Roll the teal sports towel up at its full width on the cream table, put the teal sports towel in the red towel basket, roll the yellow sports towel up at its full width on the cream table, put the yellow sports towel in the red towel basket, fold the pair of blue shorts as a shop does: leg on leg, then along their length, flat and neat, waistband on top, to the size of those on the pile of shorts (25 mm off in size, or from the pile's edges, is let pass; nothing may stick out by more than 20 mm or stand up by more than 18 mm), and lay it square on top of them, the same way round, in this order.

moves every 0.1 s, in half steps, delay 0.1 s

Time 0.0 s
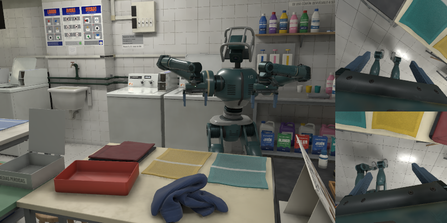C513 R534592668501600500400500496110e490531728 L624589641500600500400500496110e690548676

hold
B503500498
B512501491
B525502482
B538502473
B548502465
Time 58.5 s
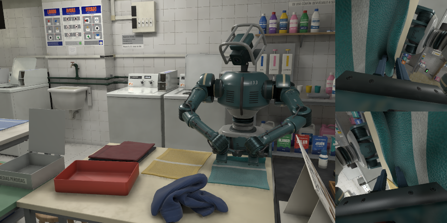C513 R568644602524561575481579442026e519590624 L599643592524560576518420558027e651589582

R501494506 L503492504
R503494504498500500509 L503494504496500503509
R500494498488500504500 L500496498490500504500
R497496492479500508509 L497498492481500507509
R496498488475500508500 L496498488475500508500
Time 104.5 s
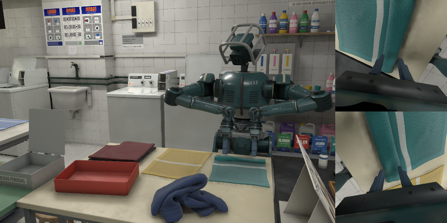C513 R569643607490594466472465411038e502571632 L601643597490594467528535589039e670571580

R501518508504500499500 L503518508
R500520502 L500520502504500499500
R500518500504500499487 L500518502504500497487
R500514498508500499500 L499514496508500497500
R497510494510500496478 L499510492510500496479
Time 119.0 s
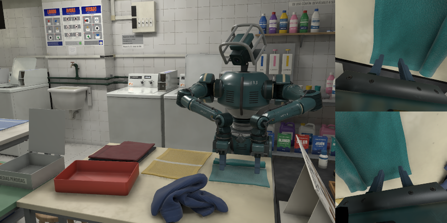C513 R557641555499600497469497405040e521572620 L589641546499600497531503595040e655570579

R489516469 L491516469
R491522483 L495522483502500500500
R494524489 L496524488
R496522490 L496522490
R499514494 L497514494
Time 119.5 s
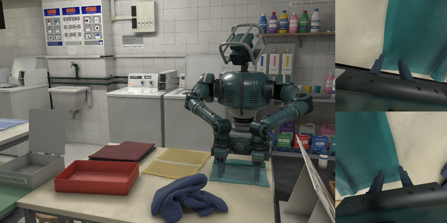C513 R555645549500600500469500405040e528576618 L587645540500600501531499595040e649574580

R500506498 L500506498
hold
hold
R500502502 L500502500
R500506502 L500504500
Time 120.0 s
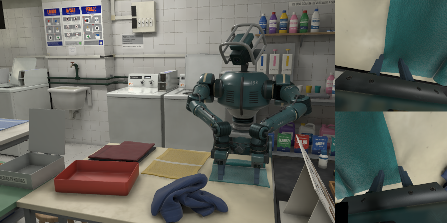C513 R555647548500600500469500405040e530577618 L587647539500600500531500595040e648575580

R501508504 L500506500
R501506504500498502500 L500506500
R500504502
R502502502500500500500 L500502500
hold
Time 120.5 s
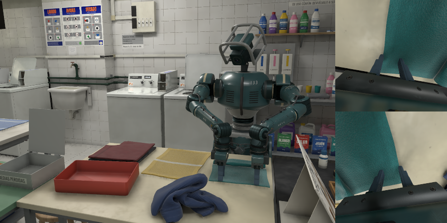C513 R555649549499600500470500405040e529578618 L587648539500600500531500595040e648576580

hold
hold
R500502500 L500502500
R500504500 L500506500
R500506500
R500506498 L500506500
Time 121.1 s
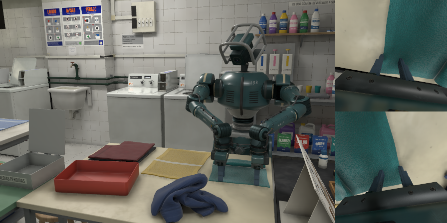C513 R555649549500600500470500405040e529578618 L587649539500600500531500595040e647576580

R500508498
hold
L500508500
R500506500500500500490 L500508500500500500490
hold
hold
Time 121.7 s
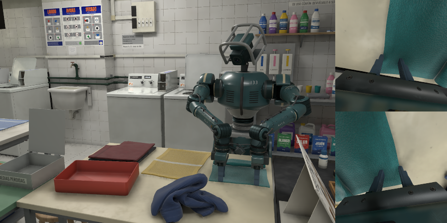C513 R555649549500600500470500405036e529579618 L587649539500600500531500595037e647576580

R498508500500500500497
R498506500500500500490 L502508500500500500490
hold
R498508500502500500497
L502506500500500500497
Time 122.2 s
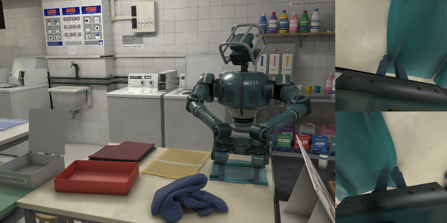C513 R555649549500600500470500405021e529579618 L587649539500600500531500595021e648576580

hold
hold
R498506500500500502492 L500508498500498498492
hold
R498508498500500500497 L502508500500500500497
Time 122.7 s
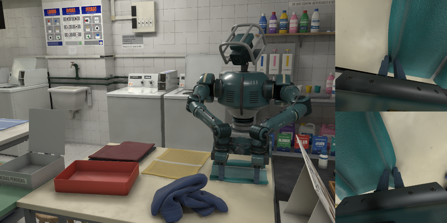C513 R555649549500600500470500405011e529579618 L587649539500600499530501595012e647576580

hold
R500506500
hold
L502506500
R498508500
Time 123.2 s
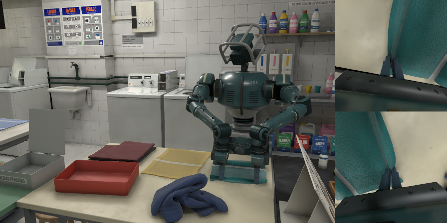C513 R555649549500600500470500405007e529579618 L587649539499600499530501595008e648576580

hold
hold
L502508498
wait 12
L502506500
hold
hold
L502508498
hold
R500506500
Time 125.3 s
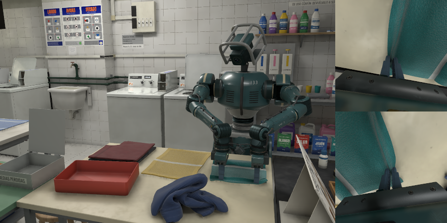C513 R555649549500600500470500405007e529579618 L587649539499600499530501595008e648576580

hold
R500508500
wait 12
R500506500
hold
R498508500
hold
L502506500
hold
L502508500
hold
hold
hold
hold
hold
hold
hold
hold
R500500500498500502500 L502502498
R500494500 L502498498498500498500
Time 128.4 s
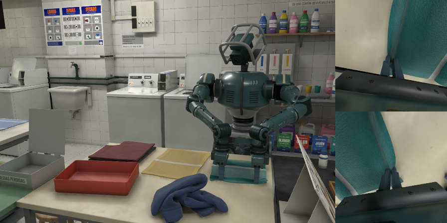C513 R555649549500600500470500405007e529579618 L587648539499600499530501595008e648576580

R500488500496500503500 L502492498
R500482502494500501495 L502486498496500501495
R501468504492500501500 L500470502494500503500
R501454506492500503500 L501454504492500503500
R501446508492500503500 L503446506490500502500
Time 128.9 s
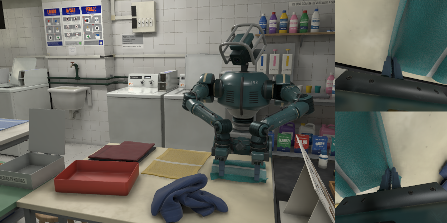C513 R555644549498600495470494405004e525576619 L587644539499600496531504595005e650574580

R501450508492500503500 L503450506490500502500
R501468504 L501468504
R500488500
hold
hold
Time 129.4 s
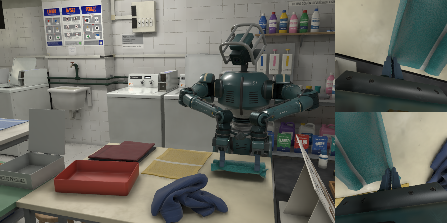C513 R556636550496599491470490405004e520570621 L587635540498600491530509595005e655568579

hold
R496474499492500503500 L496472499492500503500
R493446497485500505500e474460512 L491446497485500505500e516462501
R491428495481500505500e470450515 L489428496481498507500e519452503
R489432498483500505500 L489432498481500507500
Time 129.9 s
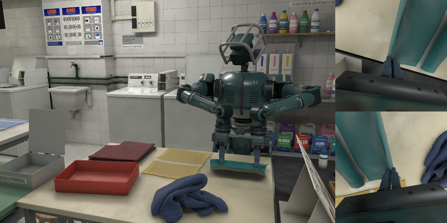C513 R555626550494598482471481406004e516563623 L586626540495598482530518594005e657562579

R489434496483500505500 L491432493483500507500
R491432495483500505500 L491430493483500505500
R491430495481500505500 L489430496483500505500
R491430495483502507500 L489430498481500505500
R489432496483500507500e487460516 L489432496481500507500e510462509
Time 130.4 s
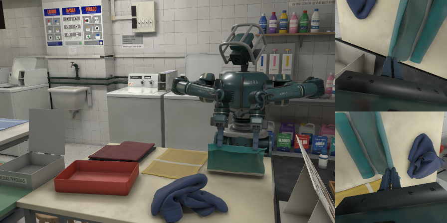C513 R552609549489594467471465411004e510554627 L583608539490594467528535589005e661553580

R491432493483500505500e489460518 L491430493483500507500
R489432486485500505500 L491432485485500505500
R490432475487500504500 L490434475487500504500
R491432471487500504500 L489434469487500504500
R491434471487500504500 L491432469487500504500
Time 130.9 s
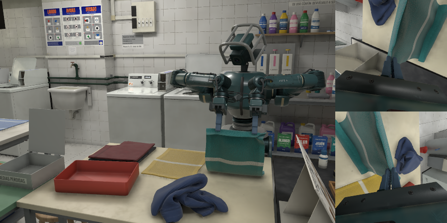C513 R550593545486588456473453416004e510547629 L581592535485588456527547584005e661547582

R491432471487500504500 L491434471487500504500
R489434469487500504500 L491434469487500504500e485472509
R489432469487500504500 L491432469488500504500
R489434471488500504500e520472501 L491432469488500502500
R491432471488500504500 L491432471487500504500
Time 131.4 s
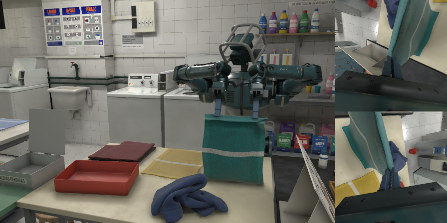C513 R547575537483582446475443421004e513542629 L579575527482583447525556579005e658541584

R491436473488500504500 L491438473487498504500
R495460483490500504500 L495460483
L497486492496500501500
hold
R498500500
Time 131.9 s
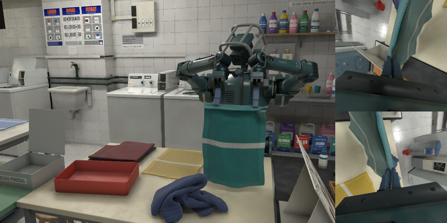C513 R546565533481578441476438425004e517537629 L577565523481578441523562575005e655537586

hold
hold
hold
hold
hold
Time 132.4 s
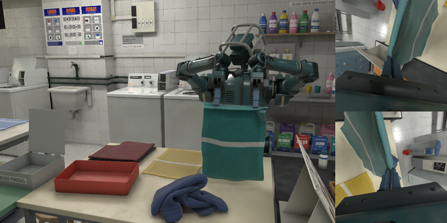C513 R546565533481578441476438425004e517538629 L577565523481578441523562575005e655537586

hold
hold
hold
hold
hold
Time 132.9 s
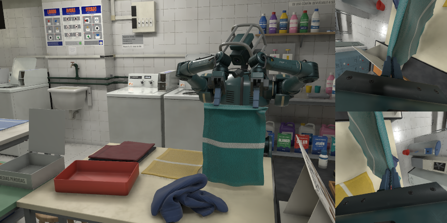C513 R546565533481578441476438425004e517538629 L577565523481578441523562575005e655537586

hold
hold
L500498500
hold
hold
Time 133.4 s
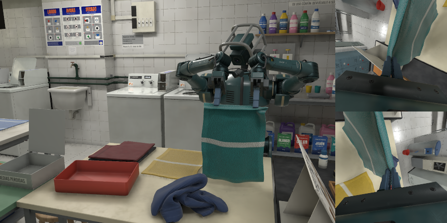C513 R546565533481578441476438425004e517538629 L577565523481578441523562575005e655537586

hold
hold
hold
hold
hold
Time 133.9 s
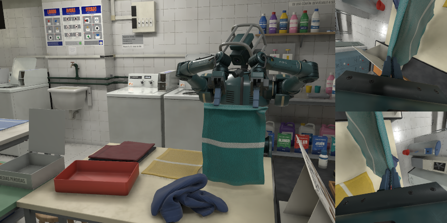C513 R546565533481578441476438425004e517538629 L577564523481578441523562575005e655537586

hold
hold
hold
hold
hold
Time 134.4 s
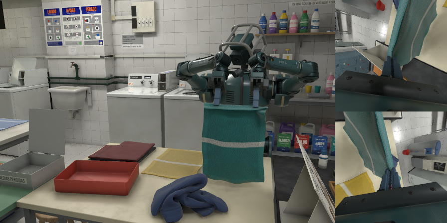C513 R546565533481578441476438425004e517538629 L577565523481578441523562575005e655537586

hold
hold
hold
hold
hold
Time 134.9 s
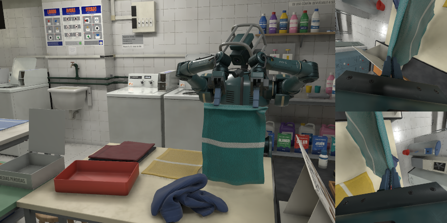C513 R546565533481578441476438425004e517538629 L577565523481578441523562575005e655537586

hold
hold
hold
hold
R504518513504500499500 L504520513504500497500
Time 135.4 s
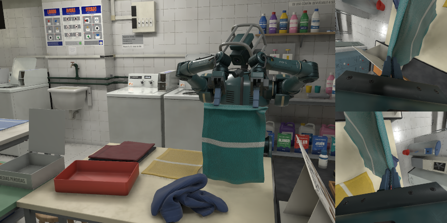C513 R546565533481578441476438425004e517538629 L577565523481578441523562575005e655537586

R509538527510500496500 L509538527508500497500
R512548535512502496500 L512548535512500496500
R512546535510502496500 L512548537512500496500e520506497
R513548540512500498500 L513550540512500496500
R514550546513500496500 L514548546512500496500
